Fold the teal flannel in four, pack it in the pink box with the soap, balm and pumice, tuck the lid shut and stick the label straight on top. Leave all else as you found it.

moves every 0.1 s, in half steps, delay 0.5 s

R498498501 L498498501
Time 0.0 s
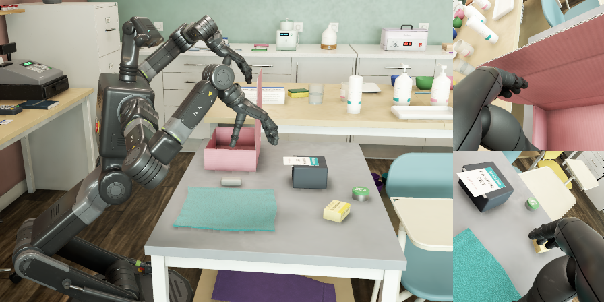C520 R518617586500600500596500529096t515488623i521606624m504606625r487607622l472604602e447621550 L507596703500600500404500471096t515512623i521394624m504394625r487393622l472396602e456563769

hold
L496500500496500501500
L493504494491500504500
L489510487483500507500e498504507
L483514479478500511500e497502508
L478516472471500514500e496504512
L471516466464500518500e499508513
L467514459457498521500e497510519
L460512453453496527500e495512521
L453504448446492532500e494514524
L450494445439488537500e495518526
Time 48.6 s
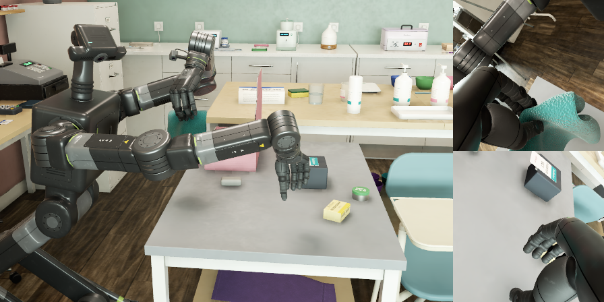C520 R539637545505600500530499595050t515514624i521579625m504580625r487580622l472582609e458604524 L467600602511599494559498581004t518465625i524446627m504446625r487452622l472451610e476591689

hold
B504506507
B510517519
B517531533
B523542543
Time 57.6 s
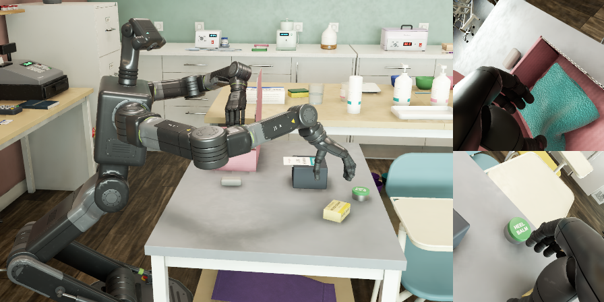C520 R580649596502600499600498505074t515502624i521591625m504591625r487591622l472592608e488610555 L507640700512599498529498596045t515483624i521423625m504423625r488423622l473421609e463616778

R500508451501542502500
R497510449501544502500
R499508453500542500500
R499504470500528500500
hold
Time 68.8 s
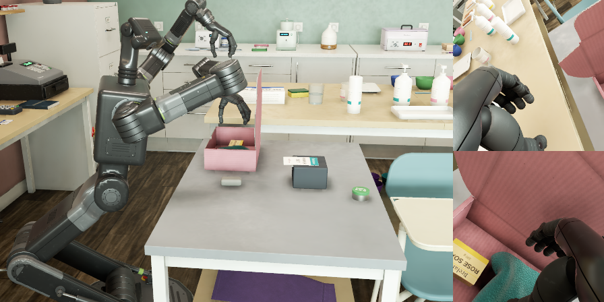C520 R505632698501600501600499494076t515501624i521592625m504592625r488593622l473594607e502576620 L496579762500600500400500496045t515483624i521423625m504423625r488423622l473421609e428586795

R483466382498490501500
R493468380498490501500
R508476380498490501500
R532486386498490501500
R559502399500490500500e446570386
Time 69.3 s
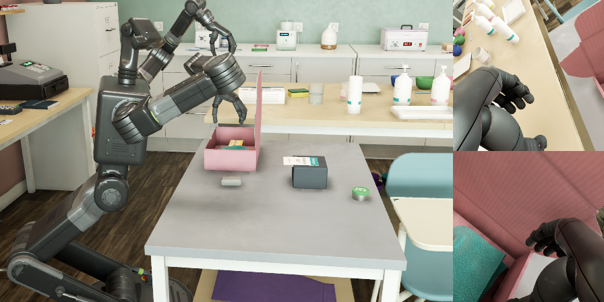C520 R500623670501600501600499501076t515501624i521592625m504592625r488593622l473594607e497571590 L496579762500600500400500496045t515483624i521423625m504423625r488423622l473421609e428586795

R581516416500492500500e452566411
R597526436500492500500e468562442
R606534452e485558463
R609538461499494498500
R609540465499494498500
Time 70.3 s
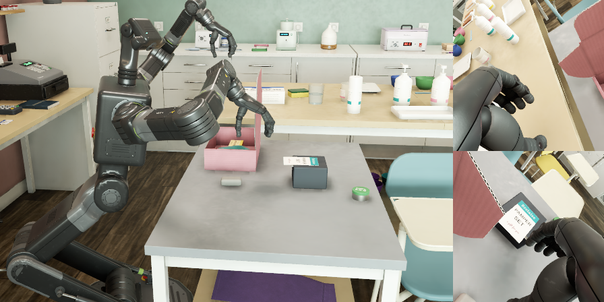C520 R526626629500600500599500516076t515501624i521592625m504592625r488593622l473594607e480595550 L496579762500600500400500496045t515483624i521423625m504423625r488423622l473421609e428586795

R610538469502494499500e527514524
R610540469500494500500e535516534
R611536471499494498500e537514539
R609538472499494498500e540514547
R611540471501494497500
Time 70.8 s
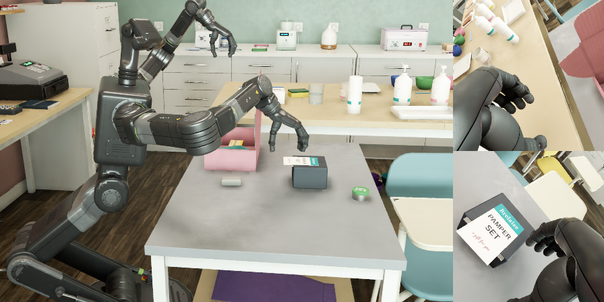C520 R553635620500600500598501521076t515501624i521592625m504592625r488593622l473594607e484600552 L496579761500600500400500496045t515483624i521423625m504423625r488423622l473421609e428586795

R609538472501494497500
R604534474
R591528479499496498500
R579524482499496498500
R561520486501496497500
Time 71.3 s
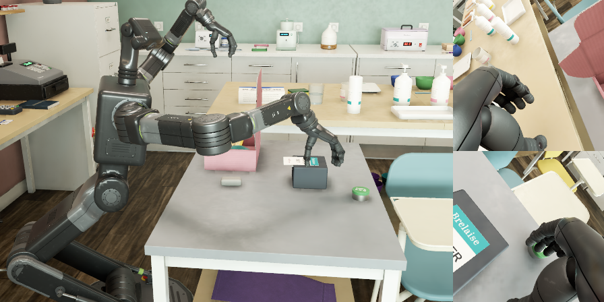C520 R579645612499600499597501526076t515501624i521592625m504592625r488593622l473594607e493604562 L496579761500600500400500496045t515483624i521423625m504423625r488423622l473421609e428586795

R535510495
hold
R500496504
hold
hold
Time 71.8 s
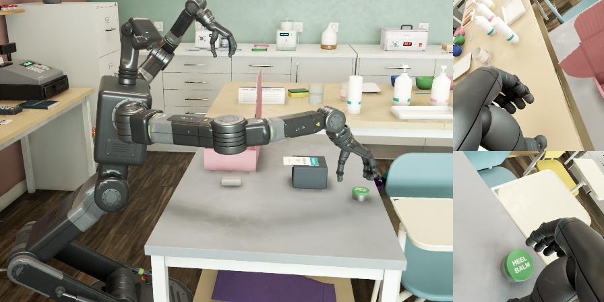C520 R602653605499600499596501530076t515501624i521592625m504592625r488593622l473594607e504609581 L496579761500600500400500496045t515483624i521423625m504423625r488423622l473421609e427586795

R497518503
R498540505
R497554503
R496548501
R496532501
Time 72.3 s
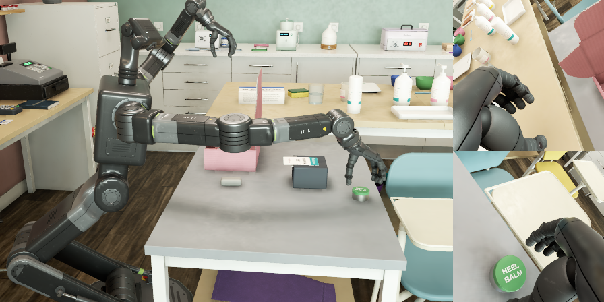C520 R605654604500600500595500530076t515501624i521592625m504592625r488593622l473594607e505609584 L496579761500600500400500496045t515483624i521423625m504423625r488423622l473421609e427586795

hold
hold
R497496499
hold
hold
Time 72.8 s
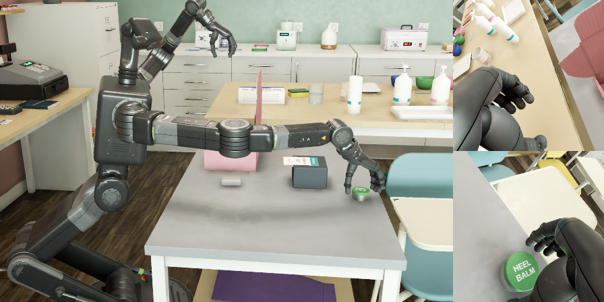C520 R605664605500600500595500530076t515501624i521592625m504592625r488593622l473594607e505614583 L496579762500600500400500496045t515483624i521423625m504423625r488423622l473421609e427586795

hold
hold
R496496501
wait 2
R497498499
hold
Rt500505500i500496500m500495500r500497500l500490502
Rt500511500i500490500m500490500r500491500l500485502
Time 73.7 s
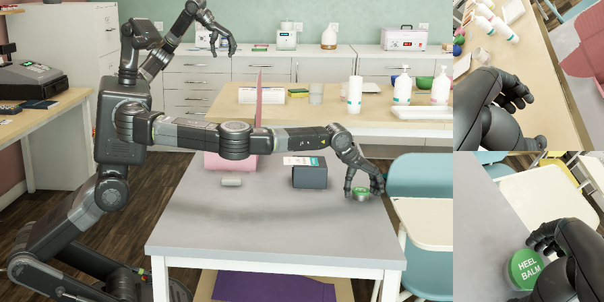C520 R605665605500600500595500530076t515501624i521592625m504592625r488593622l473594607e505615583 L496579762500600500400500496045t515483624i521423625m504423625r488423622l473421609e427586795

Rt500513500i500488500m500488500r500489500l500490501
Rt500512500i500488500m500488500r500489500l500495500
Rt500503500i500499500m500499500l500499500
Rt500506500i500497500m500499500r500494500l500497500
Rt501511498i500495499m500498499
Rr500496500l499497500
R497486499t501510498i499492499m500495499r500496500l499497500
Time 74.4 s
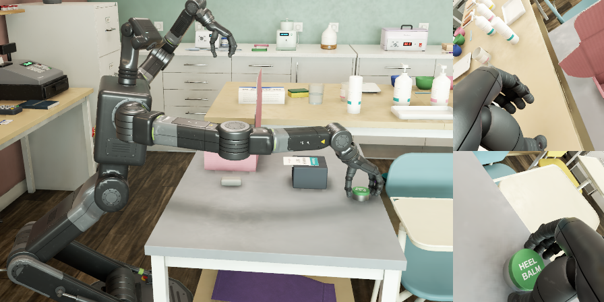C520 R604665605500600500595500530053t515513624i521581626m504581625r488583622l473581609e505615583 L496579762500600500400500496045t515483624i521423625m504423625r488423622l473421609e427586795

R497460499l500497500
R498430501e504462505
R496414501t500510499
R496408501
R497406499
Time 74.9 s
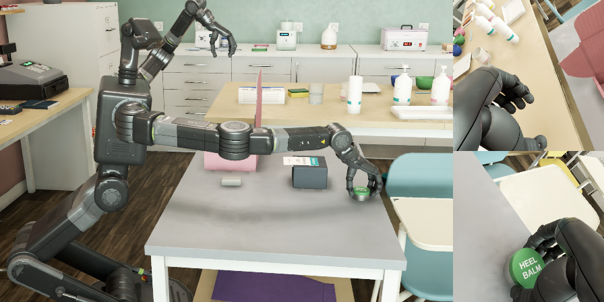C520 R604665605500600500595500530046t515518624i521579625m504579625r488575622l472577609e505615583 L496579762500600500400500496045t515483624i521423625m504423625r488423622l473421609e427586795

R497418499
R497448499
hold
R497496499
hold
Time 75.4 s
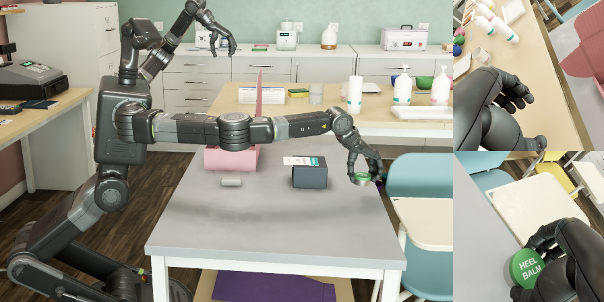C520 R604648605500600500595500530046t515517624i521578625m503578625r488572622l473574609e505605584 L496579762500600500400500496045t515483624i521423625m504423625r488423622l473421609e427586795

hold
B498505500
B494515500
B488529501
B482541501
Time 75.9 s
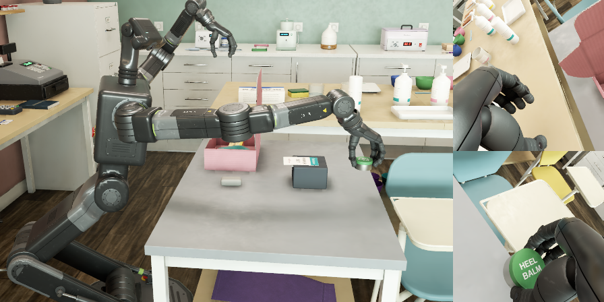C520 R605640605500600500595500530046t515517624i521578625m503578625r488572622l473574609e506602586 L496579762500600500400500496045t515483624i521423625m504423625r488423622l473421609e428586795

B478551502
B476557502
B475560502
B475559501
B477555501
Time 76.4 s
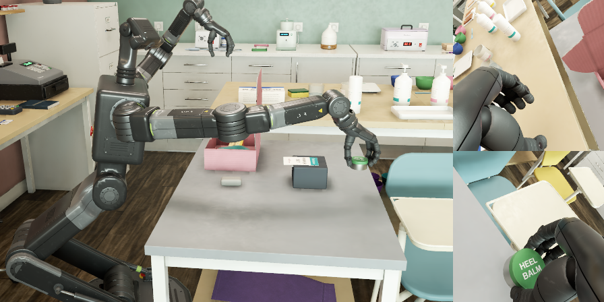C520 R601641611500600501595500530046t515517624i521578625m503578625r488572622l473574609e502602590 L492579767500600501400500496045t515483624i521423625m504423625r488423622l473421609e424586800

B480548501
B484538501
B488526501
B494514500
hold
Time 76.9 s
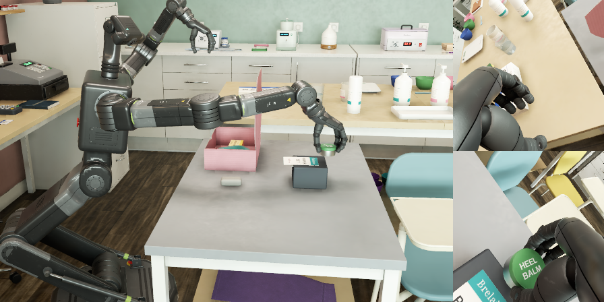C520 R581639640500600500595500531046t515517624i521578625m503578625r488572622l473574609e485602617 L472579796500600500400500495045t515483624i521423625m504423625r488423622l473421609e405586826

hold
Rt499510499i500493500
hold
hold
hold
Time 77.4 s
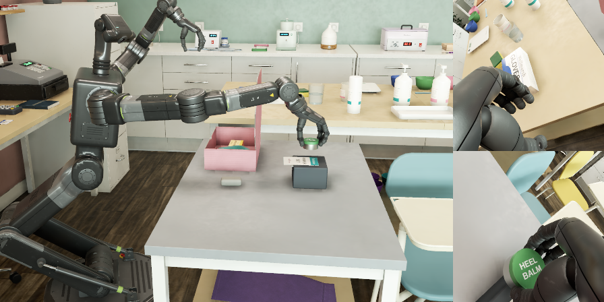C520 R572639654500600500595500531046t515517624i521578625m503578625r488572622l473574609e474602633 L462579809500600500400500495045t515483624i521423625m504423625r488423622l473421609e394585841

hold
hold
hold
hold
R471494486500502500500
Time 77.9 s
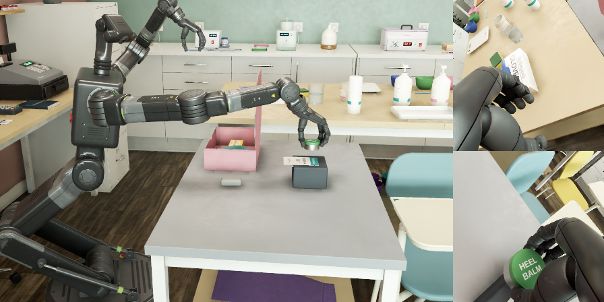C520 R572639653500600500595500531046t514517624i521578626m503578625r488572622l473574609e474602633 L462579809500600500400500495045t515483624i521423625m504423625r488423622l473421609e394586842

R446492472500504500500
R425492459500508500500t502510499i500494499m501497500
R413492455502508499500
R398492450500510500500
R389490449501510502500e415500394
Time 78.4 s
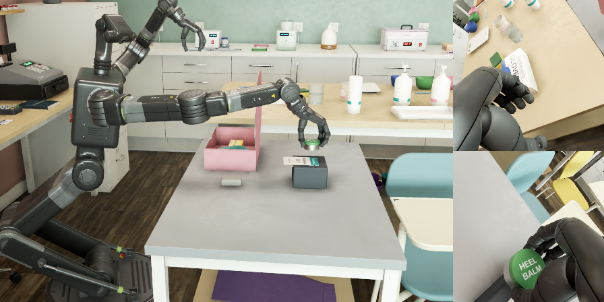C520 R572640653500600500595500531046t514517624i521578626m503578625r488572622l473574609e473602630 L463579809500600500400500495045t515483624i521423625m504423625r488423622l473421609e394586842

R385490455501510502500e414502407
R381492461501510502500e411504417
R379492471501510502500
R379492482501510502500
R379494492501510502500
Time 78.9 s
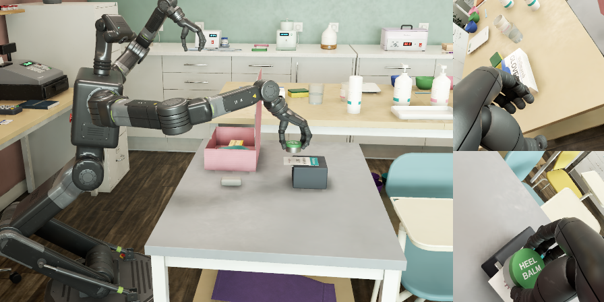C520 R553638643501600500597499524046t515517624i521578626m504578625r488572622l473574609e461603608 L463579808500600500400500495045t515483624i521423625m504423625r488423622l473421609e394586842

R379496503501510502500
R379496514501510502500
R384496533499512503500
R397496556498512501500
R426496583500514500500
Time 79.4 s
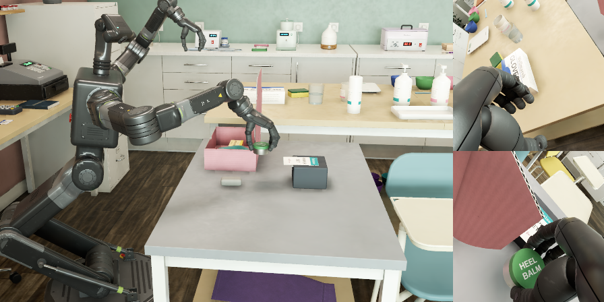C520 R525637636501600500599499516046t515517624i521578626m504578625r488572622l473574609e440605588 L463579808500600500400500495045t515483624i521423625m504423625r488423622l473421609e394586842

R456498606501514502500e572476534
R489498618501512502500e602466556
R513498624499510503500e618462576
R526498621501510502500e615464590
R531498621500510500500
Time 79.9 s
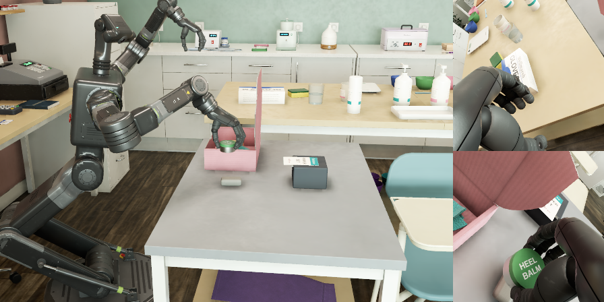C520 R497637645501600500600499505046t515517624i521578626m504578625r488572622l473574609e427607582 L462579808500600500400500495045t515483624i521423625m504423625r488423622l473421609e394586841

R531496617500510500500
R529496617500510500500
R531496615502510499500
R529498611502510499500e562484613
R520498576e537488578
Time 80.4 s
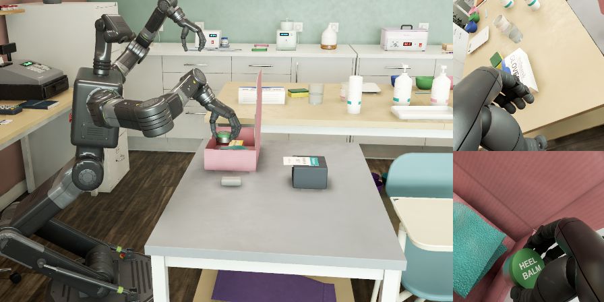C520 R499637674500600500600500495046t515517624i521578626m504578625r488572622l473574609e452599599 L463579809500600500400500495045t515483624i521423625m504423625r488423622l473421609e394586841

R508498536e516490539
Re503500507
hold
hold
R491532493
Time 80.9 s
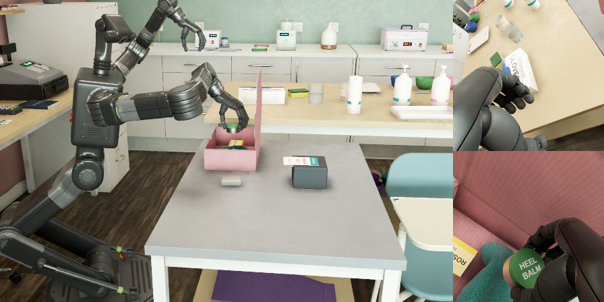C520 R506637699499600500599501488046t515517624i521578626m504578625r488572622l473574609e468596621 L463579809500600500400500495045t515483624i521423625m504423625r488423622l473421609e394586841

R480568488
R473592485e500542483
R476584488e500536489
R484568491e500528496
R492552497
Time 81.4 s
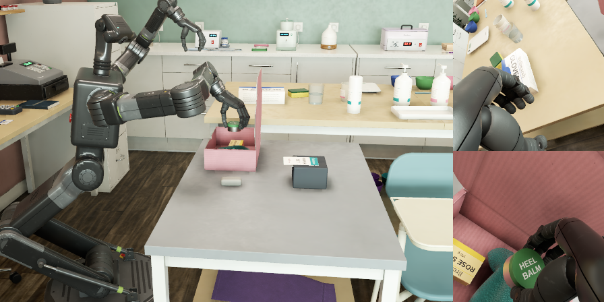C520 R507638701500600500599500488046t515517624i521578626m504578625r488572622l473574609e470596625 L463579809500600500400500495045t515483624i521423625m504423625r488423622l473421609e394586841

R497526499
Rt502509499m499496499
hold
hold
hold
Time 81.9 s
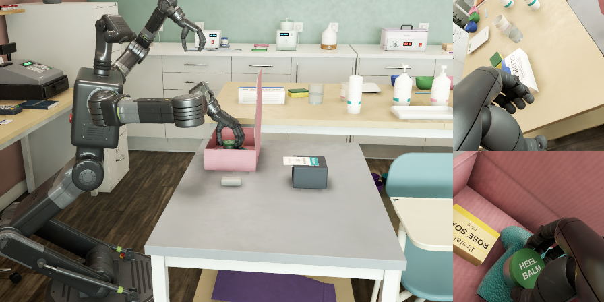C520 R502657699500600500599500488046t515517624i521578626m504578625r488572622l473574609e470604622 L463579809500600500400500495045t515483624i521423625m504423625r488423622l473421609e394586841

hold
R499500498t500505500i500497500m500499500
Rt500501500i500499500m500499500
Rt500499500i500501500m500501500r500501500l500501500
Rt500499500i500502500m500502500r500502500l500502500
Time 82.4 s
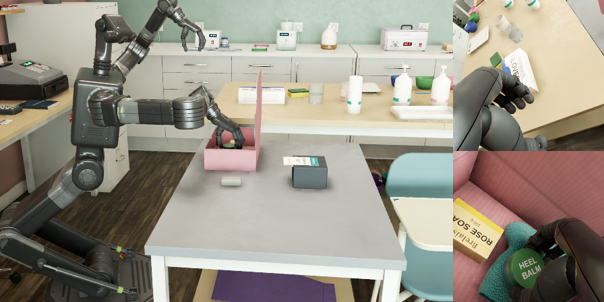C520 R502658699500600500599500488046t516517624i521578626m503577625r488572622l473574609e470605623 L463579809500600500400500495045t515483624i521423625m504423625r488423622l473421609e394586841

Rt500498500i500502500m500503500r500503500l500503500
Rt500498500i500503500m500503500r500503500l500503500
Rt500492500i500507500m500507500r500511500l500511500
Rt500490500i500509500m501509500r500513500l500511500
Rt499492500i500506500r500512499
hold
Rl500501500
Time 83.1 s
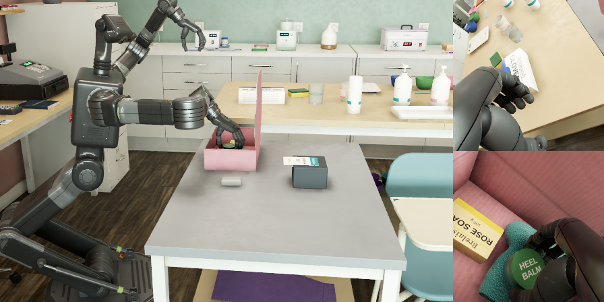C520 R502659699500600500599500488051t516514625i521581626m503580625r488575622l473577609e470605623 L463579809500600500400500495045t515483624i521423625m504423625r488423622l473421609e394586841

Rl500502500
R497476499l500503499
R497432499
R497398493499496498500
R492396480499488498500
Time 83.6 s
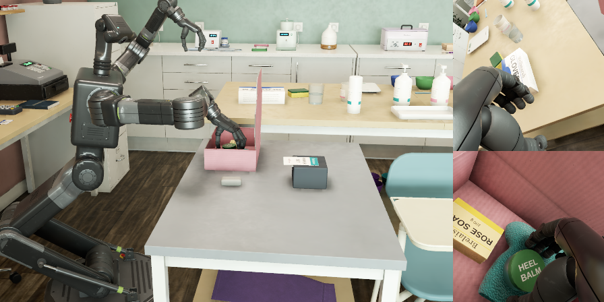C520 R502659699500600500599500488070t515504625i521589626m504589625r488590621l473588609e470605623 L463579809500600500400500495045t515483624i521423625m504423625r488423622l473421609e394586841

R486424465500478500500e469472450
R481458447500466500500e454488428
R478486440500460500500
R479498435500458500500
R476500434500458500500
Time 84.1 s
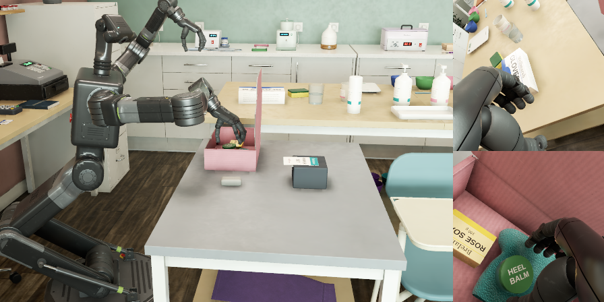C520 R502646698500600500599500489071t515504625i521589626m504589625r488590621l473590609e468599621 L463579809500600500400500495045t515483624i521423625m504423625r488423622l473421609e394586841

R476500434500456500500
R477498436500456500500
R479500437500456500500
R482500438500458500500
R484504438500458500500
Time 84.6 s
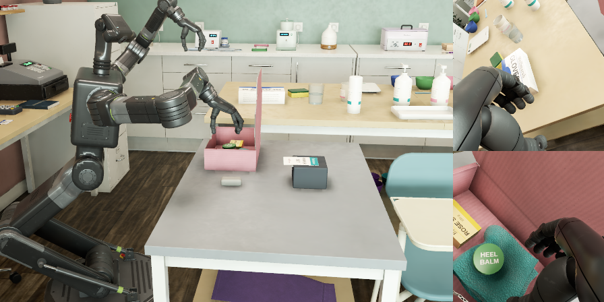C520 R498639686500600500598500518071t515504625i521589626m504589625r488590621l473590609e455600602 L463579809500600500400500495045t515483624i521423625m504423625r488423622l473421609e394586842

R490506437500456500500
R495512439500456500500
R502514441500456500500
R507518441498456501500
R511520442498456501500
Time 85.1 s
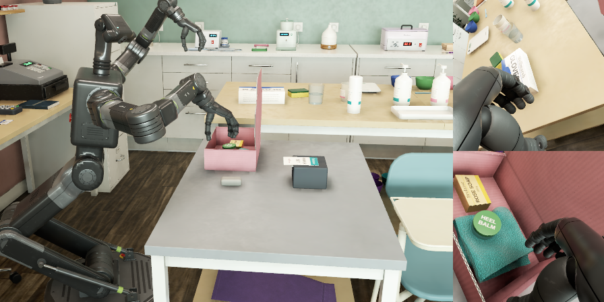C520 R493639671501600500586499551071t515504625i521589626m504589625r488590621l473590609e437605587 L463579809500600500400500495045t515483624i521423625m504423625r488423622l473421609e394586842

R515524445500456500500
R518526443500456500500
R521526444500456500500
R521526444499456498500
R522528446499456498500
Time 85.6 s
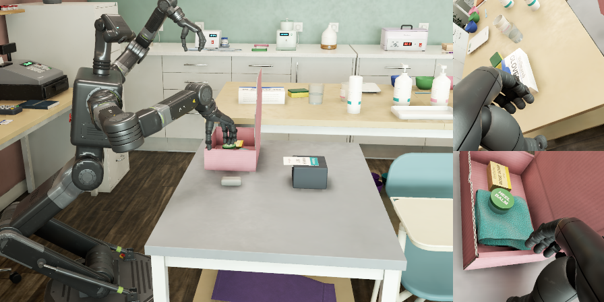C520 R493643657500600500562500578071t515504625i521589626m504589625r488590621l473590609e426609581 L463579808500600500400500495045t515483624i521423625m504423625r488423622l473421609e394586842

R521528444497456499500
R521528444498456501500
R516522455500464500500
R509510475
R502502493499492498500
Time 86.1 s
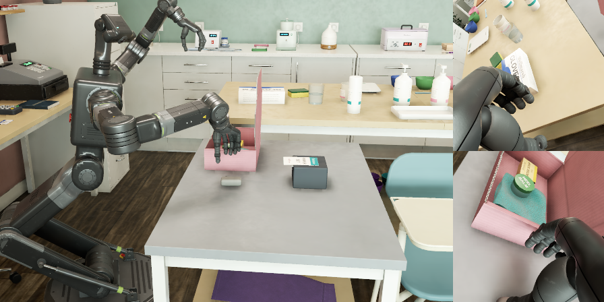C520 R498649643500600501531499595071t515504625i521589626m504589625r488590621l473590609e427610582 L463579808500600500400500495045t515483624i521423625m504423625r488423622l473421609e394586842

hold
hold
hold
hold
hold
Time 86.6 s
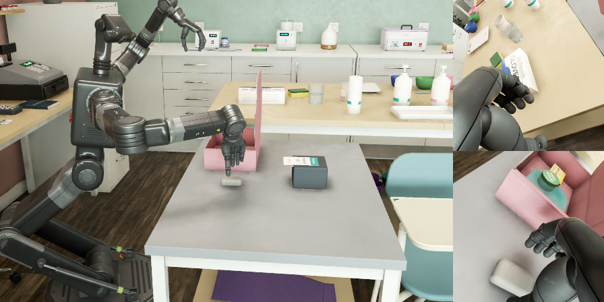C520 R502655633500600501504499600071t515504625i521589626m504589625r488590621l473590609e432611584 L463579808500600500400500495045t515483624i521423625m504423625r488423622l473421609e394586842

R500498500
hold
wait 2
R499520503t500504500i500497500m500496500r500496500l499498500
R501542502500502500500
R501554502t500504500i500497500e503504501
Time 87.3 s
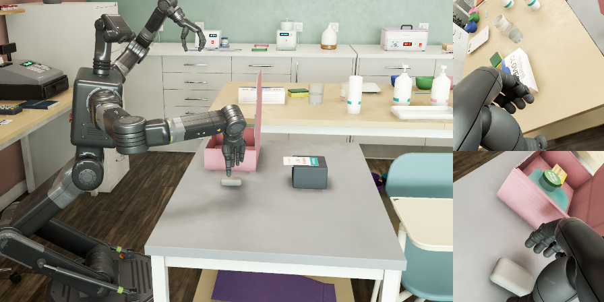C520 R502655633500600500504500600071t515504625i521589626m504589625r488590621l473590609e432611584 L463579808500600500400500495045t515483624i521423625m504423625r488423622l473421609e394586842

R500546500t500503500i500499500e503502501
R498526501t500501500l499504499e500500500
Rt500502500i500499500m500499500l499503499
Rt500499500
Rt500499500l500499500
Rt500499500l500503499
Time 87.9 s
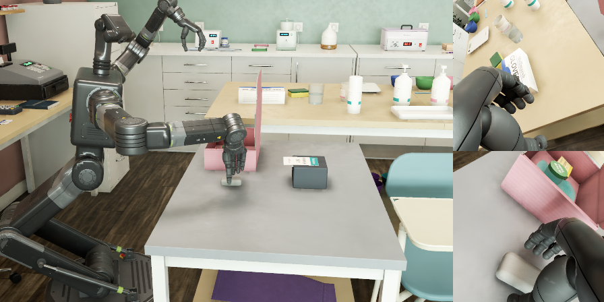C520 R502664633500600500504500600063t515508625i521586626m504586625r488586621l473584611e433611584 L463579808500600500400500495045t515483624i521423625m504423625r488423622l473421609e394586842

Rt500505500i500496500m500494500r500494500l499502498
Rt500511500i500490500m500489500r500489500l499497498
Rt500511500i500489500m500488500r500488500l499494499
Rt500511500i500488500m500489500r500488500l500490499
Rt500503500i500494500m500495500r500495500l500495500
